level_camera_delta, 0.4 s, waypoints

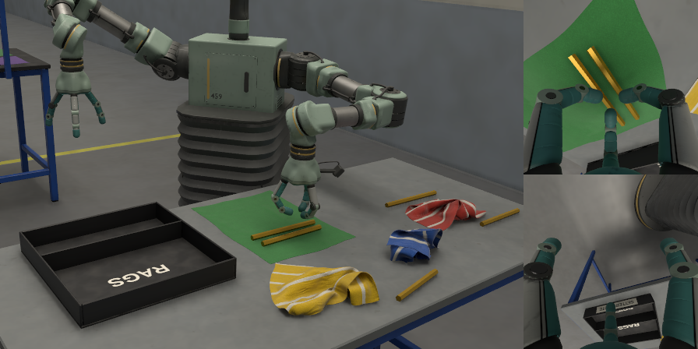R -490 465 1630, 0 100 0, 97 0 -24, 142, tips 0 -82 147, 71 41 147, -71 41 147. L 113 600 1377, -1 100 0, 56 1 -83, 26, tips 0 21 133, 18 -10 133, -18 -10 133. Base. Camera 655, 1 34 94, 100 -4 0

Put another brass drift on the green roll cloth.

R501500500 L619492589500500500504t500502500i502499500m498499500 B500500500
